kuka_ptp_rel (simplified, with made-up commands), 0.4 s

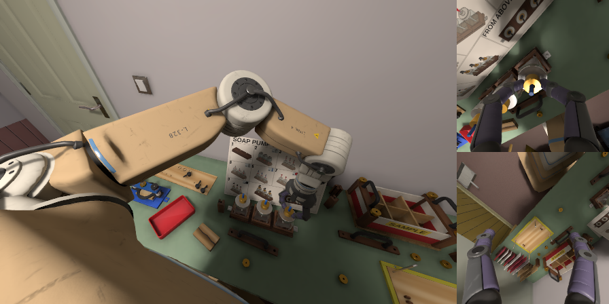R joints 157 46 -123 129 -78 44 104, 282 -316 355, 0 0 -100, 50 87 0, 126, tips 0 -74 146, 0 74 147. L joints 103 -13 -124 68 -60 23 -115, 421 37 117, 0 1 -100, -31 -95 -1, 22, tips 0 19 145, 0 -20 146. Torso joints 466. Base. Head 38 42. Camera 90 49 623, 59 45 -67, 61 -79 0

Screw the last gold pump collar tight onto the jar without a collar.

R: PTP_REL {A1 0.26, A2 -0.12, A3 0.05, A4 -0.23, A5 -0.19, A6 0.32, A7 -0.22}
L: PTP_REL {A1 2.08, A2 -0.59, A3 -3.11, A4 1.66, A5 3.84, A6 2.10, A7 -23.91}
L: GRIP(7.6)
L: SET_thumb({thumb_x 0.0, thumb_y 22.3, thumb_z 13.5})
L: SET_index({index_x 0.0, index_y -31.2, index_z 23.9})
SET_torso({t1 -1.8})
